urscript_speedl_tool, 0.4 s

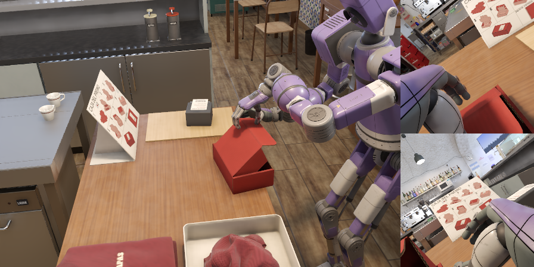R 134 829 1442, -71 26 -65, -70 -27 66, 37, tips 15 21 124, 21 73 126, 4 73 125, -12 74 122. L 136 754 1320, -9 100 -2, 97 9 23, 65, tips 15 -6 124, 21 -87 125, 4 -86 126, -12 -87 122. Base. Camera 1764, -3 52 86, 100 6 0

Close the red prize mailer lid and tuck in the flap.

speedl(in_tool([-0.023, 0.032, 0.028, 0.50, -0.24, -0.49]), a=5) # right
rq_move(121) # right
set_thumb([0.000, -0.013, 0.000]) # right
set_index([0.000, 0.016, 0.000]) # right
set_middle([0.000, 0.016, 0.000]) # right
set_ring([0.000, 0.013, 0.000]) # right
speedl(in_tool([0.000, 0.000, 0.000, 0.00, 0.00, 0.00]), a=5) # left
rq_move(82) # left
set_thumb([0.000, 0.000, 0.002]) # left
set_index([0.000, 0.000, 0.000]) # left
set_middle([0.000, 0.000, 0.000]) # left
set_ring([0.000, 0.000, 0.000]) # left
set_base([0.000, 0.000, 0.000])
